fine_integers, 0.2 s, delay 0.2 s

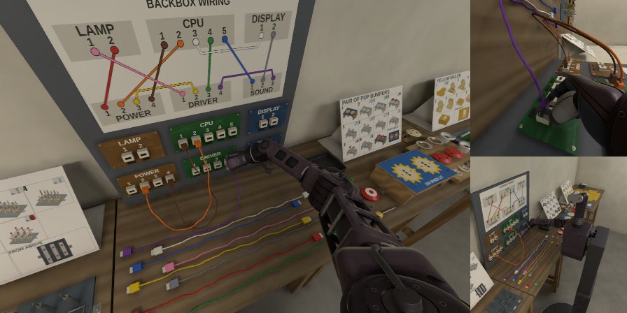R 637 -229 968, 71 5 -70, -10 99 -2, 5, tips 14 27 104, 13 53 105, 6 37 53, -9 36 47, -18 35 43. Base. Head -23 43. Camera 122 -36 1527, 68 -28 -68, -39 -92 0
63748,-22923,96778,-1310,23405,208,531,1393,2717,10374,1307,5273,10538,562,3743,5287,-851,3586,4711,-1823,3483,4270,0,0,0,-3979,7517

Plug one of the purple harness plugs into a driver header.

64394,-22801,96828,-1334,23984,215,0,1383,6179,8486,2107,1373,7937,559,3750,5288,-864,3534,4749,-1790,3485,4265,5,-14,0,-3985,7516
